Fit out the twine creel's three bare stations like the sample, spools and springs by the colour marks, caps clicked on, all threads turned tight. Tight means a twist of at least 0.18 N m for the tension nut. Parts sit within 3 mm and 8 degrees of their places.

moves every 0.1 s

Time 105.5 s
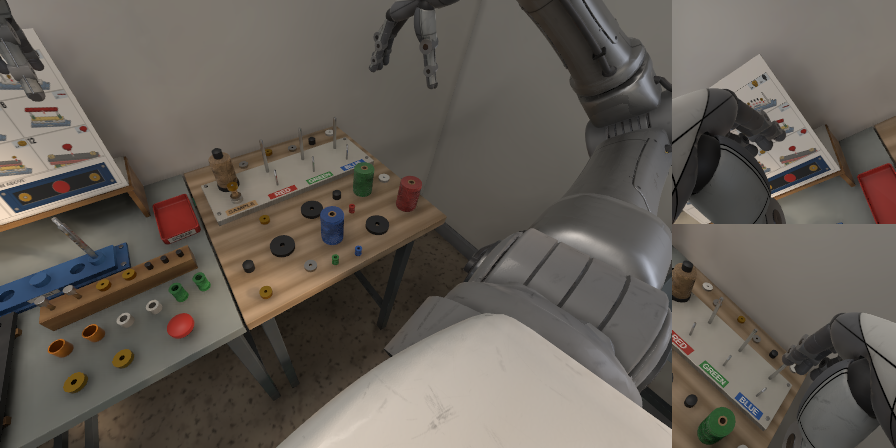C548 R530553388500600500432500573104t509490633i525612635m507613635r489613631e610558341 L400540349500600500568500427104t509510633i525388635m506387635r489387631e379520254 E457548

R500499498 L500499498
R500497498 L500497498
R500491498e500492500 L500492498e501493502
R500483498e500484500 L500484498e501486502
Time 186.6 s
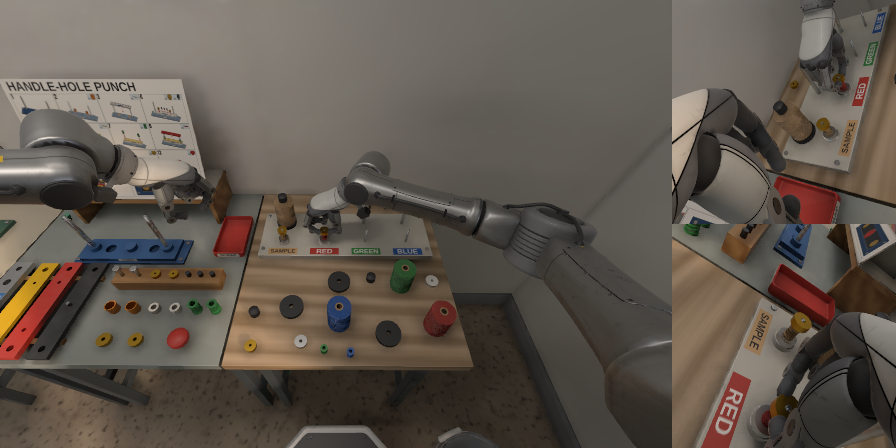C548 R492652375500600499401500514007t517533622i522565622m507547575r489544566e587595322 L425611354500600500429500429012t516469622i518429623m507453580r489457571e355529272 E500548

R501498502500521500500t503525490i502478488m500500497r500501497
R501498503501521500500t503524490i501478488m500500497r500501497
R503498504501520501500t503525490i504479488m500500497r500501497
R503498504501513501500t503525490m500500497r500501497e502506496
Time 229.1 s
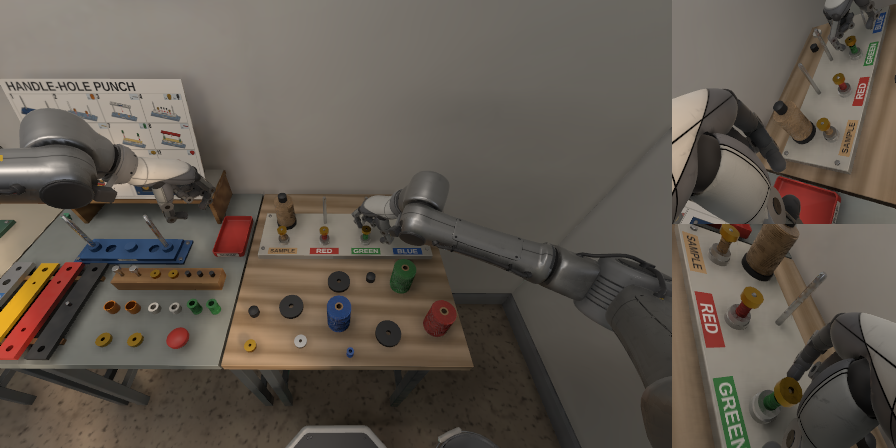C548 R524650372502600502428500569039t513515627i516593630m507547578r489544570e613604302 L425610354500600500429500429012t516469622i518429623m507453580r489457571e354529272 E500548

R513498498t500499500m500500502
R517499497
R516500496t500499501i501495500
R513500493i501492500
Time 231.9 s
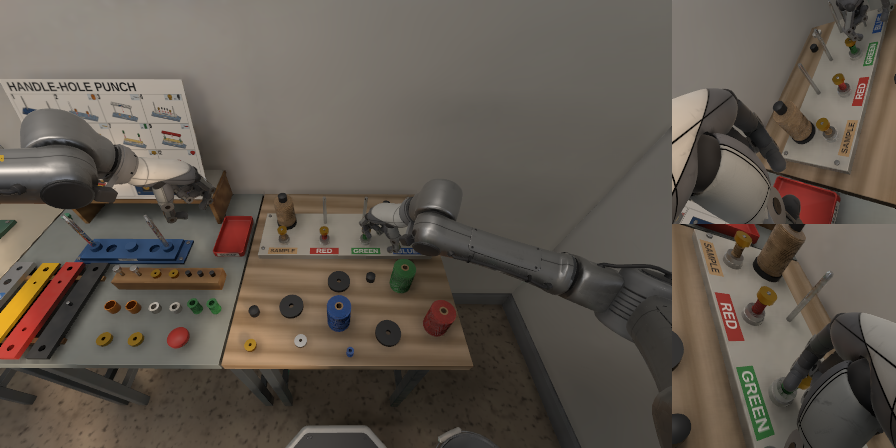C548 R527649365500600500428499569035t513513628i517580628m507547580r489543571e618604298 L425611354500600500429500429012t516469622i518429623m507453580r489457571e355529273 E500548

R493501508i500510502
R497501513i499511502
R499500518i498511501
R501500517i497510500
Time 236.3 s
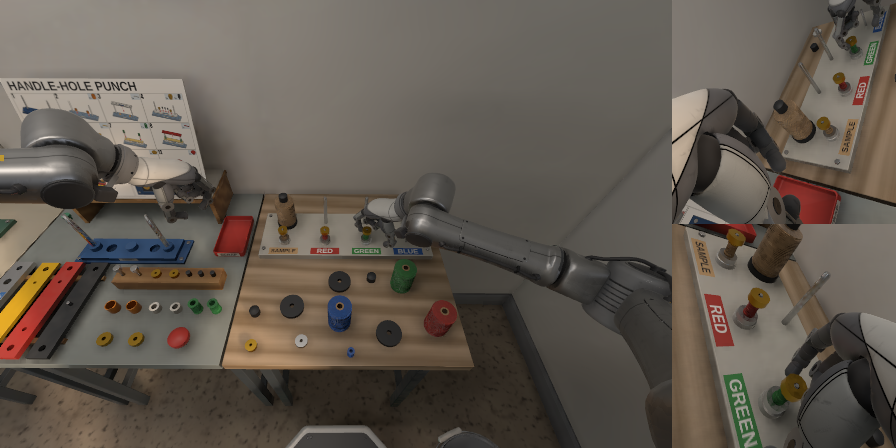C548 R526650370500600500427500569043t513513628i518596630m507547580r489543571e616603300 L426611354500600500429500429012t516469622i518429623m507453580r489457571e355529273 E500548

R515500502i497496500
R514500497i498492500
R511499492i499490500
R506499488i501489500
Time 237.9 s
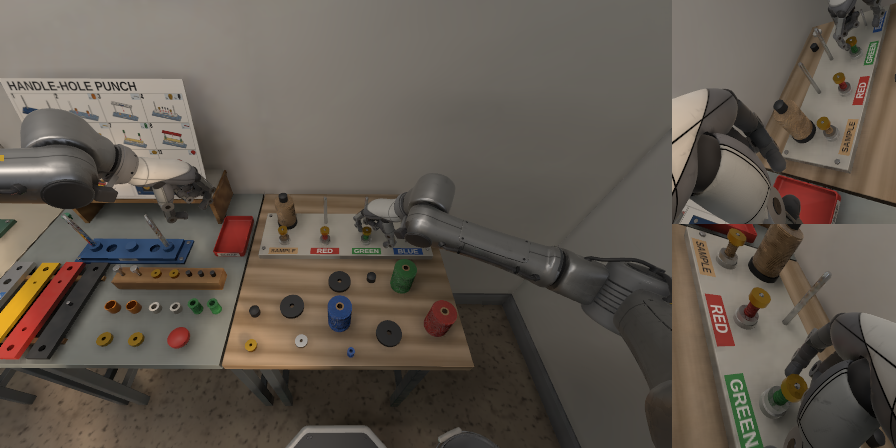C548 R526650370500600500427500569043t513513628i518596630m507547580r489543571e616604300 L426611354501600500429500429012t516469622i518429623m507453580r489457571e355529273 E500548

R516500503i497496500
R514499497i499493500
R510499492i500491500
R505499488i501491500
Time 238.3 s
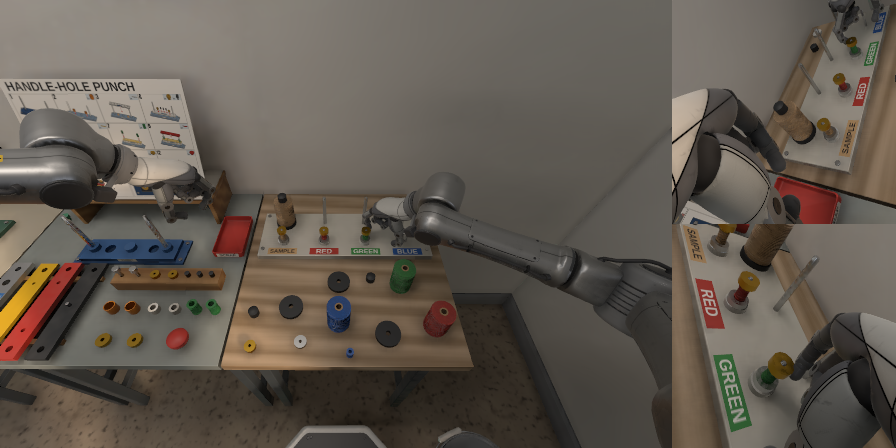C548 R531651370500600500428500569042t513513628i514595629m507547580r489543571e618602298 L425611354500600500429500429012t516469622i518429623m507453580r489457571e354529272 E500548

R500499486i502491500
R495499484i502489500
R490499487i502495500e498501502
R485499489
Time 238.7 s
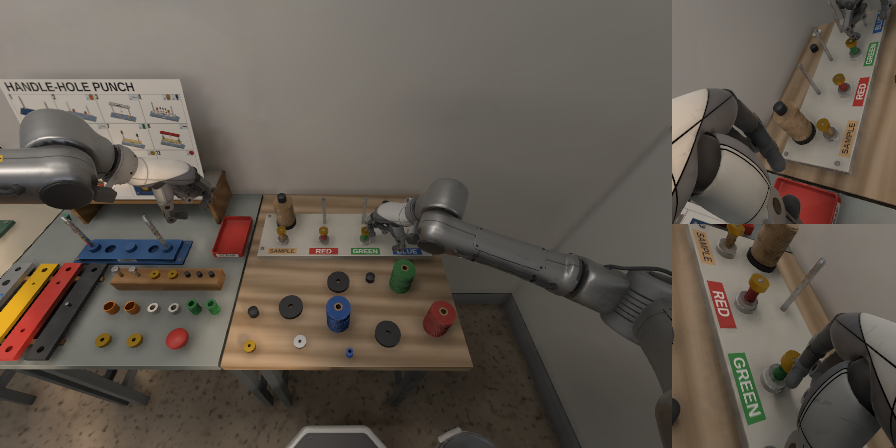C548 R530650366500600500429500570036t513513628i516582629m507547580r489543571e619603296 L425610354500600500429500429012t516469622i518429623m507453580r489457571e354529272 E500548

R486500496i501503500
R488501502i501505501
R492501507i500507501
R495501511i499509501
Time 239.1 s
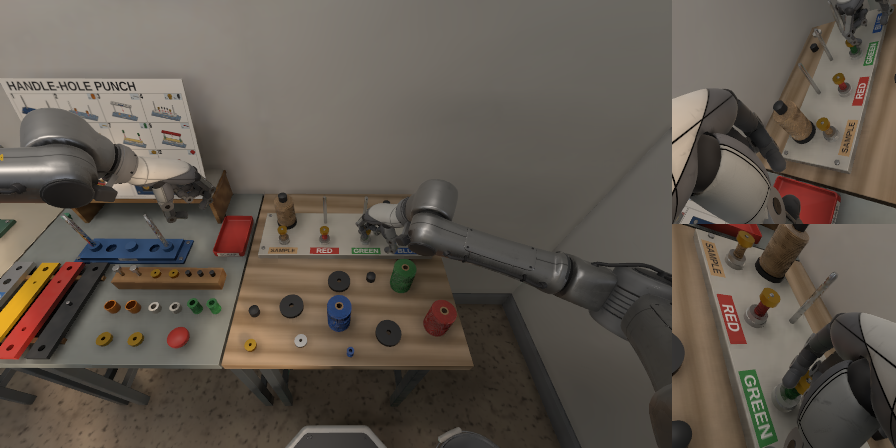C548 R525650366500600500428500569036t513513628i518583629m507547580r489543571e617604299 L425610354500600500429500429012t516469622i518429623m507453580r489457571e355529273 E500548

R498499515i498508500
R499500519500500500500t501502498i498508498
R498500520500495500500t501505495i497505497
R497501518500490499500t501505499i497501500m500500499r500500499
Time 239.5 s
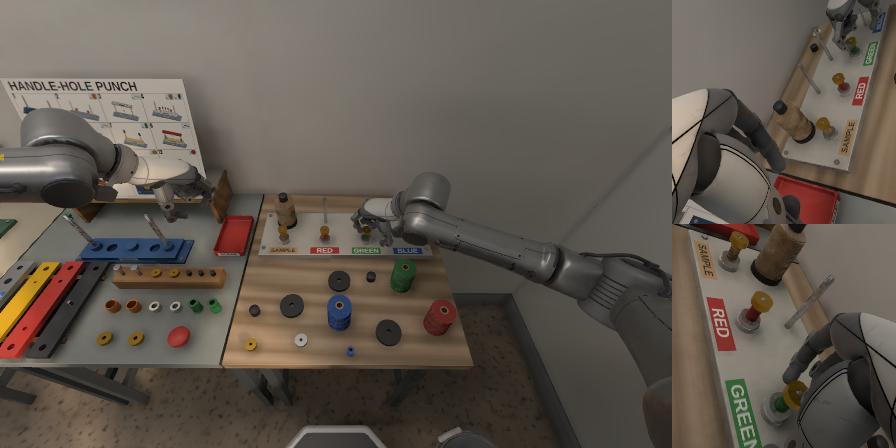C548 R524651372500600500425500566036t513515626i518587627m507547580r489543571e614603303 L425610354500600500429500429012t516469622i518429623m507453580r489457571e355529273 E500548

R495501511500486500500t500507500i499493500m500500496r500500497
R494500506501485500500t500505500i500494500
R496498503501485500500t500506498i501494498m500500496r500500497
R497498501500486501500t500497497i500503497m500500503r500500503
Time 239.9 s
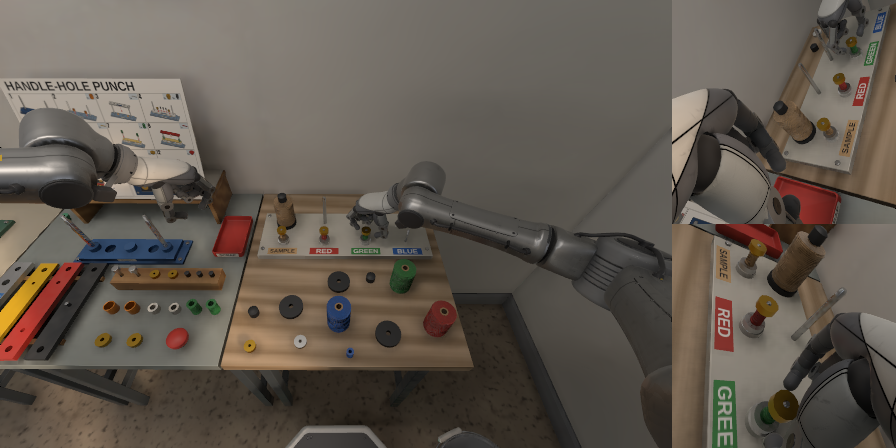C548 R521651375501600500413500549025t515522625i517579627m507547576r489543568e611597308 L425610354500600500429500429012t516469622i518429623m507453580r489457571e354529272 E500548

R500499501500491501500t500499497i500501497r500500503
Rt501502498i500498498
Rt501507499i500497499
R501498499500500500500t500502500i500497500
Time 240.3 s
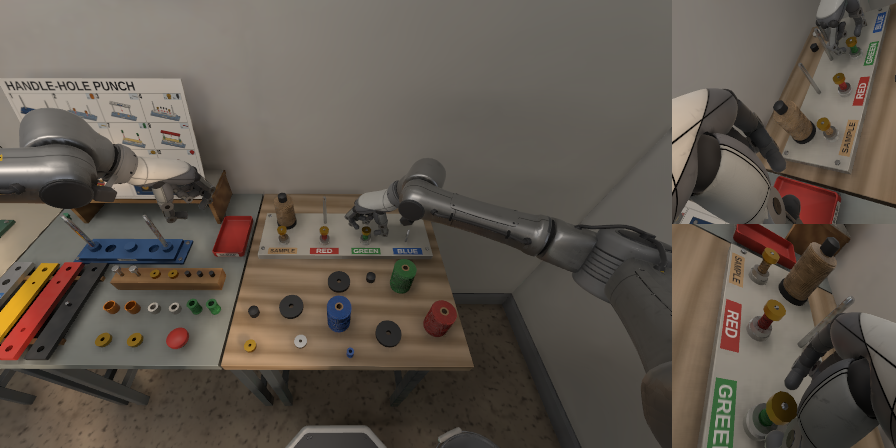C548 R521651376500600500409500542025t515522622i517579624m507547580r489543571e611595309 L425610354500600500429500429012t516469622i518429623m507453580r489457571e355529272 E500548

Rt500503500i500496500
R500499499i500498499
R500500499500501500500t501506499i501494498m500500499r500500499
R500500499500504500500t500501500i500499500m499500500r500500501
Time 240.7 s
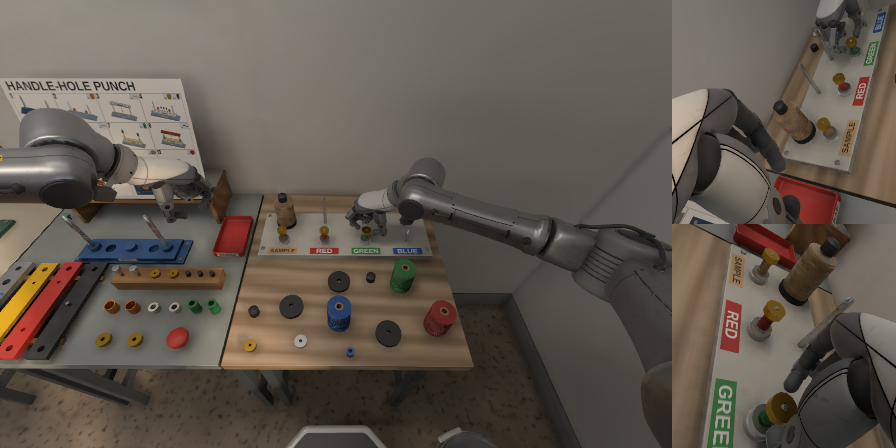C548 R521651376500600500409500542019t516526622i517576623m507547580r489543571e611595309 L425610354500600500429500429012t516469622i518429623m507453580r489457571e355529272 E500548

R500499498500508500500t500503499i500497499r499500500
R501499498500510500500t500499500i500501501m500500501r500500501
R501499499500510500500
R501500499500506500500
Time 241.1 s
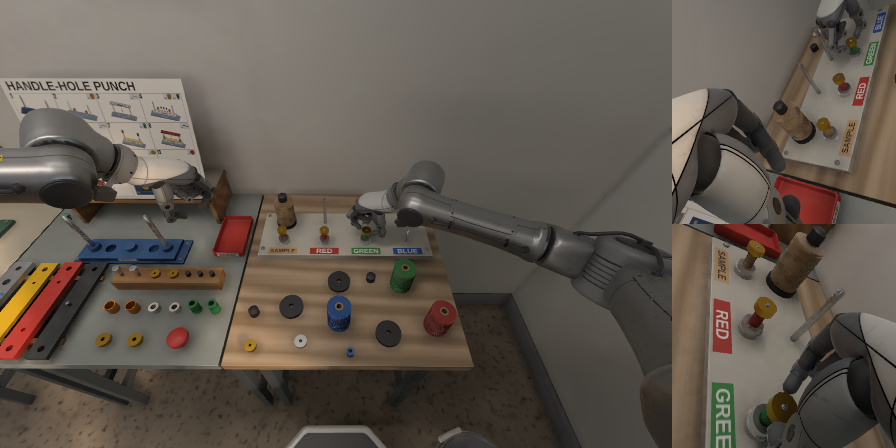C548 R521651376500600500415500553016t516528622i518574623m507547580r489543572e611598308 L425610354500600500429500429012t516469622i518429623m507453580r489457571e355529272 E500548

R500499499
hold
Rt500501500i500498500
Rt501505500i501495500
Rt501508500i501492500
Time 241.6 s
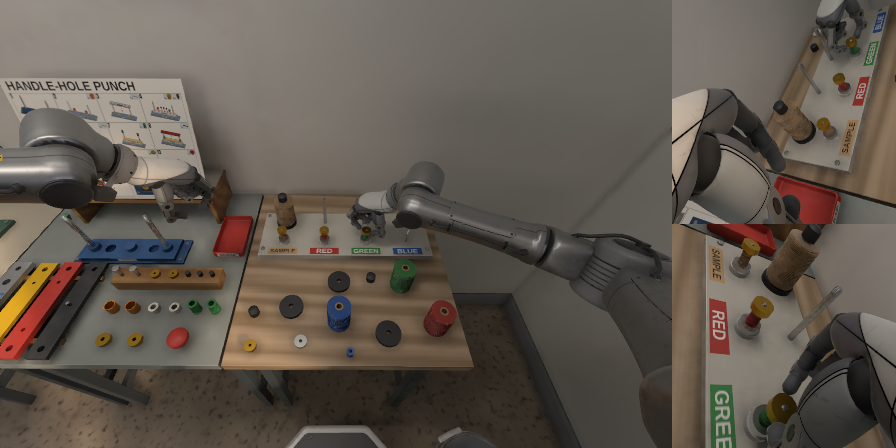C548 R521651376500600500416500555016t516528622i518573624m507547580r489543572e611598308 L425610354500600500429500429012t516469622i518429623m507453580r489457571e355529272 E500548

Rt501504500i501495500
Rt500501500i499500500
Rt501509497i501491496m500500498r500500498
Rt502519493i503482490m500500496r500500497
Rt503526489i505476486r500500497
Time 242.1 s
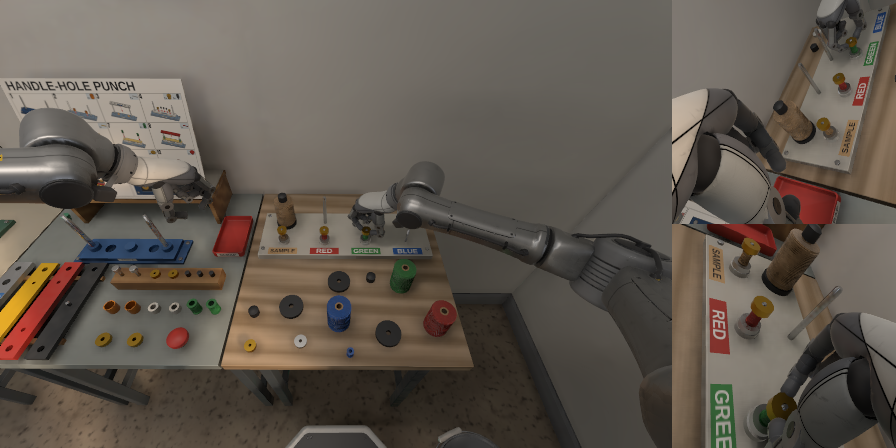C548 R521651376500600500416500555010t517532622i518568623m507547577r489543569e611598307 L425610354500600500429500429012t516469622i518429623m507453580r489457571e355529272 E500548

Rt503525490i505477487m500500497r500500497
Rt502525490m500500497r500500497
R500498498500502500500t502525491m500500497r500500497
R500498498500509500500t502525491m500500497r500500497
R500499498500515500500t502525491m500500497r500501497
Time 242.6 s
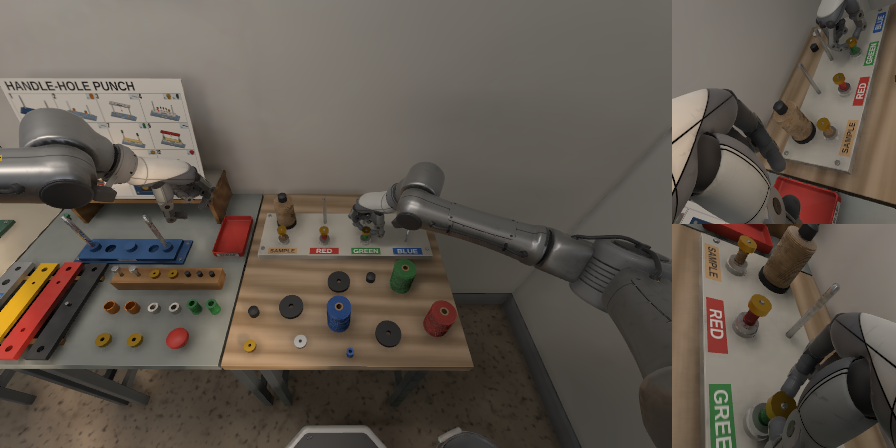C548 R521651376500600499419500559009t517532621i518567622m507547573r489543565e610599307 L425610354500600500429500429012t516469622i518429623m507453580r489457571e354529272 E500548

R500499498500519500500t502525490m500500497r500501497
R499498498500521500500t502525491m500500497r500501497
R500499498501521499500t502524491m500500497
R500499499501519499500t502524491m500501498r500501498
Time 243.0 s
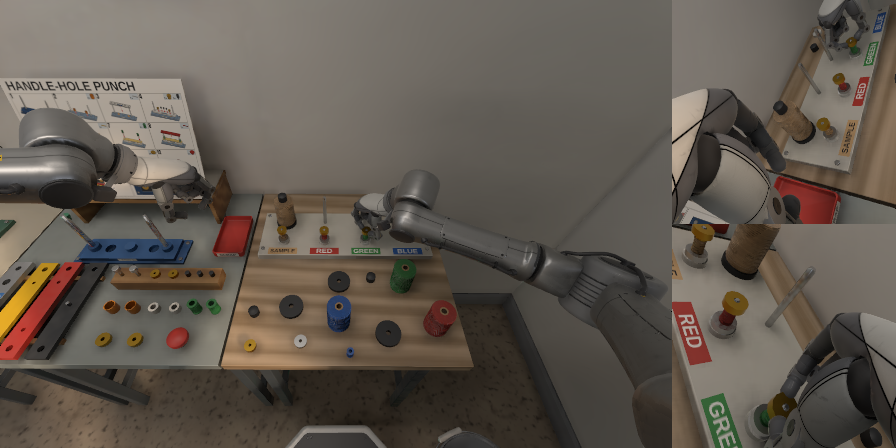C548 R521651376500600499436501577008t517533622i518567622m507547570r489545562e608607304 L425610354500600500429500429012t516469622i518429623m507453580r489457571e354529272 E500548

R501499499501513500500t502524491i504478489m500501498
Rt502524491m500501499r500502499
Rt502524490
Rt502524490
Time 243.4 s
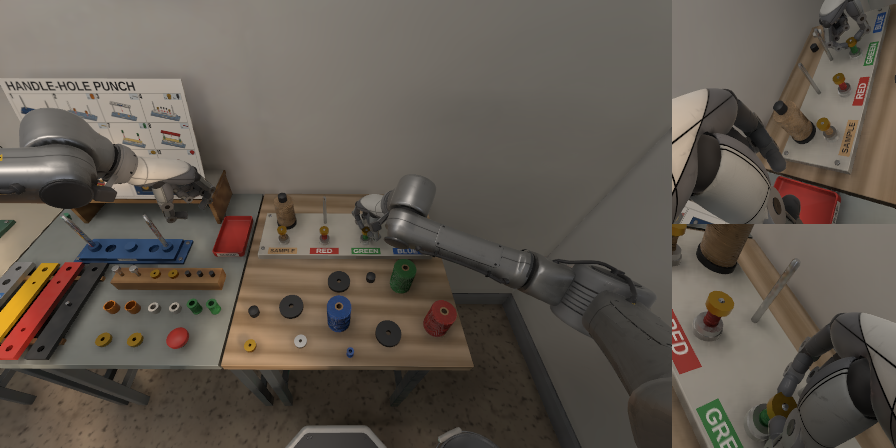C548 R521651376500600500448500585008t517533622i521566623m507548568r489547560e606609302 L425610354500600500429500429012t516469622i518429623m507453580r489457571e354529272 E500548

R500499499500501499500t502524490
R500499498500508500500t502524490
R500499498500515500500t502524490
R500499498500520500500t502524490
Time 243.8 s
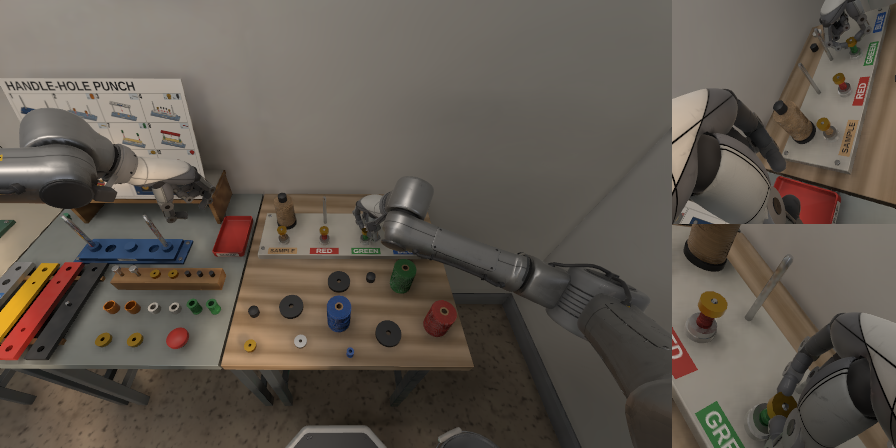C548 R521651375500600500454500589008t517533621i522566623m507548568r489547560e604612302 L425610354500600500429500429012t516469622i518429623m507453580r489457571e354529272 E500548

R500499498500520500500t502524490
R500499499500513500500t503524490
Rt503524490
Rt503524490
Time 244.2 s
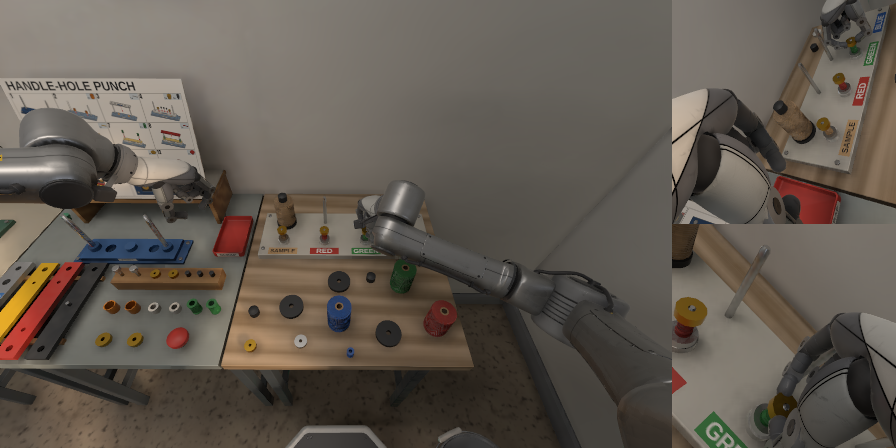C548 R521651375500600500474500596008t517533621i522566623m507548568r489547560e600616301 L425610354500600500429500429012t516469622i518429623m507453580r489457571e355529272 E500548

Rt503524490
R501499499500502499500t503524490
R501499499500509499500t503524490
R500499499500516500500t504524490e486506502
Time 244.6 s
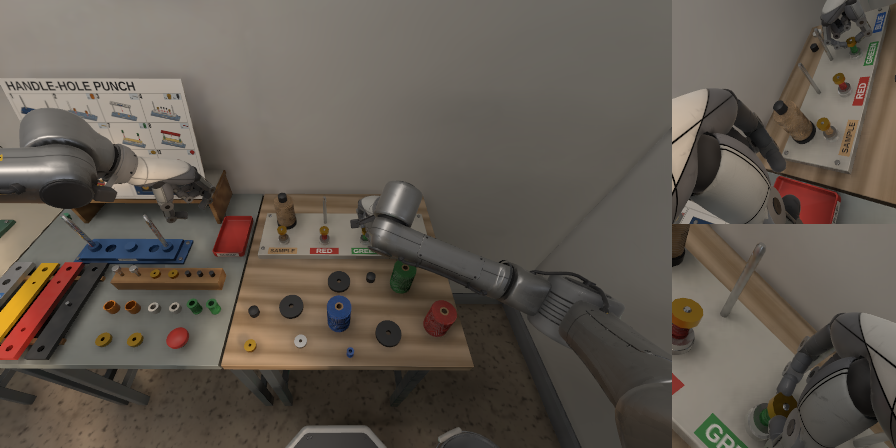C548 R521651375500600500481500598008t517533621i522566623m507548568r489547560e599616301 L425610354500600500429500429012t516469622i518429623m507453580r489457571e355529272 E500548

R500499499500520500500
R500499499500520500500
R500499499500513500500
R500499499500506500500
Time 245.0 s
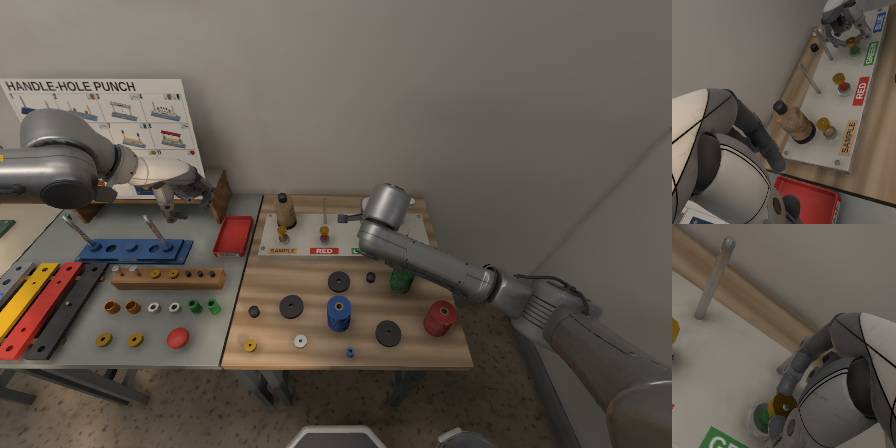C548 R521651375500600500502500600008t517533621i522566623m507548568r489547560e593620301 L425611354500600500429500429012t516469622i518429623m507453580r489457571e355529272 E500548

hold
hold
Rt502513496i499488494
Rt500499500i500499500
R501499499i501500500
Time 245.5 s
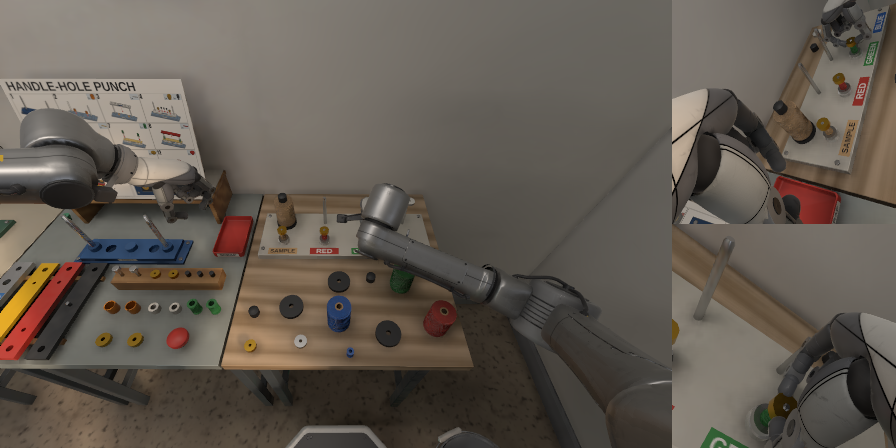C548 R521651375500600500502500600010t517532622i521567623m507548568r489547560e593620301 L425611354500600500429500429012t516469622i518429623m507453580r489457571e355529272 E500548

Ri501500500
Rt500500499i500501500
hold
Rt499496500i500505500m500500501
Rt499494501i499507500m500499506r500498505
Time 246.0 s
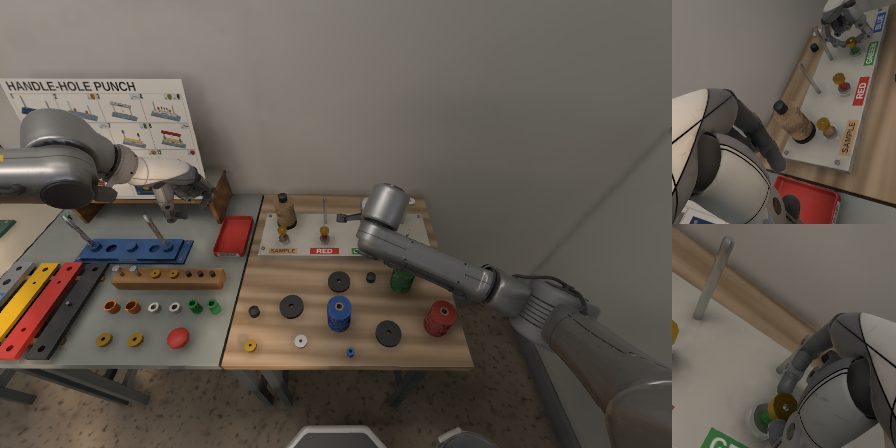C548 R521651375500600500503500600013t516530621i522570623m507548568r489547560e593620301 L425611354500600500429500429012t516469622i518429623m507453580r489457571e355529272 E500548

Ri496507500m500498508r500497507
Rt500499500i497503500m500498508r500498508
R501499499500496500500t500501500i497500500m500500506r500499506
R501499499500488500500m500501504
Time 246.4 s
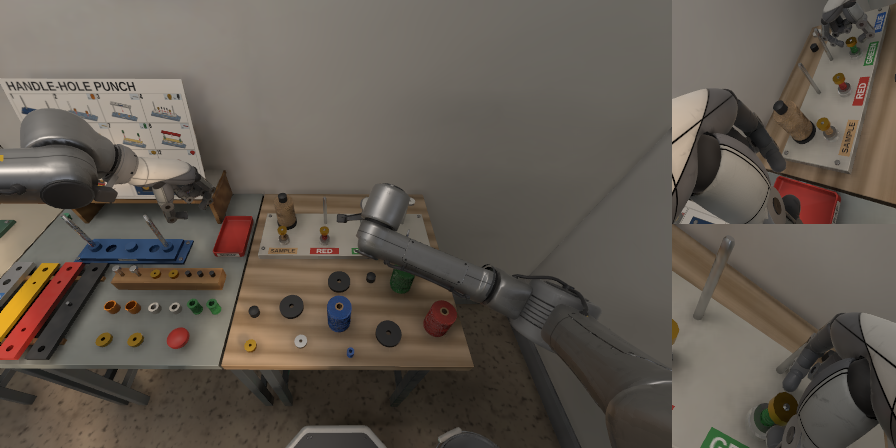C548 R521651375500600500501500600019t516526622i518576623m507546577r489544569e593620301 L425611354500600500429500429012t516469622i518429623m507453580r489457571e355529272 E500548

R501499499500482500500r500500502
R501499499500480500500r500500501
R501498499500479501500m500500501
R501498500500479501500e518484504
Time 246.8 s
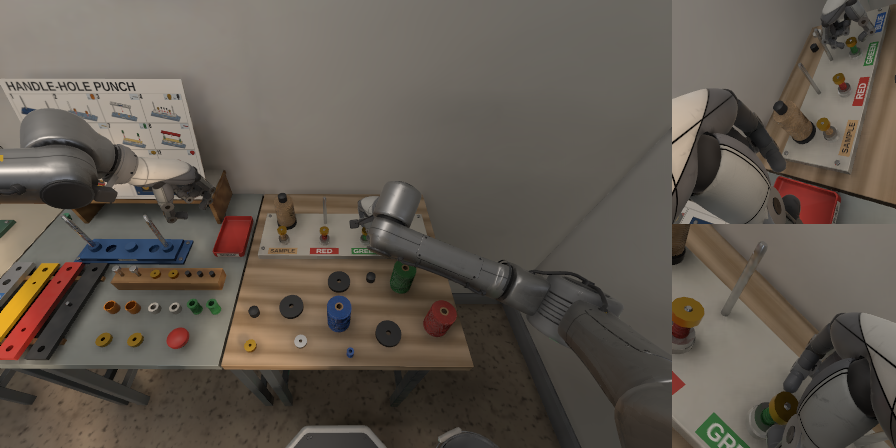C548 R521652375501600499474501597019t516526622i517575623m507547580r489544571e600616301 L425611354500600500429500429012t516469622i518429623m507453580r489457571e355529272 E500548

R501498500500479501500
R501499500500479501500
R501499499500479501500
R501499499500480501500
